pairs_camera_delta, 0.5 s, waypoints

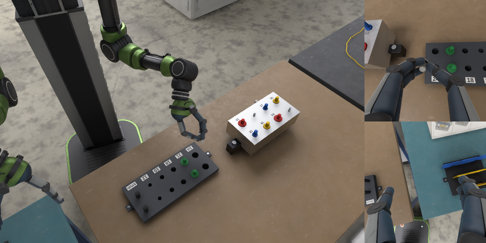R -395 230 702, 20 91 36, -89 32 -33, 126, tips 0 -75 146, 12 74 147, -12 74 147. L 58 51 972, 49 83 27, -81 54 -22, 1, tips 0 9 145, 12 -9 147, -12 -10 147. Base. Camera 896, 0 -62 -79

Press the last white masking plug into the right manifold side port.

R: position x=+0 y=+0 z=+0 index index_x=+0 index_y=+0 index_z=+0 | L: position x=+85 y=-92 z=+88 rotation rx=-22.1 ry=+26.7 rz=-10.4 grip=-1 thumb thumb_x=+0 thumb_y=-6 thumb_z=-2 index index_x=+0 index_y=+3 index_z=-1 middle middle_x=+0 middle_y=+6 middle_z=-2 | base forward=+0 left=+0 turn_left=+0.0
